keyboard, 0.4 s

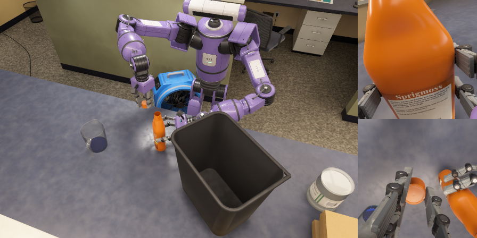R -176 912 959, 0 100 0, 77 0 -63, 28. L -111 1013 845, -96 26 -10, -11 0 99, 97. Camera 1124, 0 73 68, 100 0 0

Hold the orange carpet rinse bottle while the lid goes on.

R> d22 r80 s33 q12 x27 L> x10
